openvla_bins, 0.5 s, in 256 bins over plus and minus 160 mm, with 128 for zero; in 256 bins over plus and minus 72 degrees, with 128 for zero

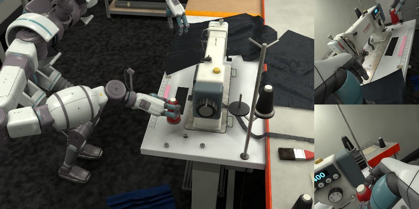R 62 5 1442, 66 5 75, 64 49 -59, 35, tips 22 27 153, 30 82 154, 6 83 155. L 101 -401 1861, 6 75 66, -61 -50 61, 61, tips 22 -17 153, 30 -98 155, 6 -98 154. Base. Camera 1881, -5 -75 -66

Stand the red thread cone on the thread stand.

121 71 68 129 140 138 43 128 128 128 128 128 128 128 128 128 128 128 128 128 128 128 130 128 128 128 128 128 128 128 128 128 128 128 128
